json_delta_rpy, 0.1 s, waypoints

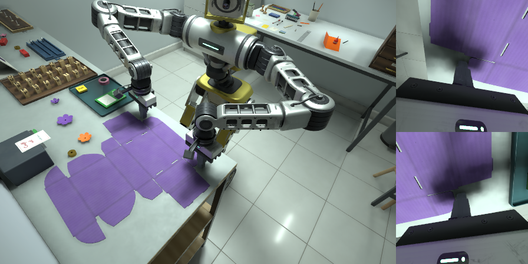R 392 -101 12, 0 -5 -100, -14 -99 5, 0. L 436 217 13, 1 5 -100, -13 -99 -5, 0. Base. Camera 820 420 618, -59 -36 -72, -59 80 9

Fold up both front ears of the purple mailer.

{"right": {"position": {"x": -3.1, "y": 7.5, "z": -2.1}, "rotation": {"roll": 0.9, "pitch": 0.2, "yaw": 1.1}}, "left": {"position": {"x": -12.0, "y": -8.1, "z": -5.1}, "rotation": {"roll": -0.7, "pitch": 0.4, "yaw": -0.7}}, "base": {"forward": 0.4, "left": 0.1, "turn_left": 0.0}}
